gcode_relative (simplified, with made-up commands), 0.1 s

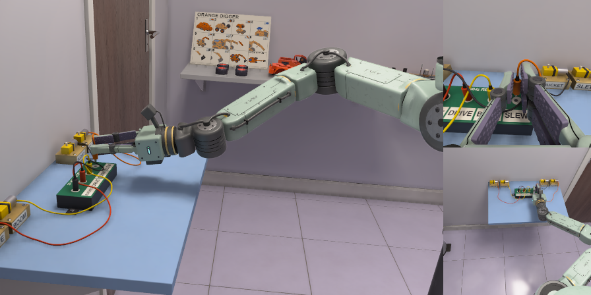R 939 -84 78, 98 1 -18, 1 -100 5, 10. Camera 620 812 459, 5 -93 -37, -100 -8 6

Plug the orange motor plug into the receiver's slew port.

G91 G1 X0.1 Y0.2 Z-2.7 A0.0 B0.0 C0.0 S0.0
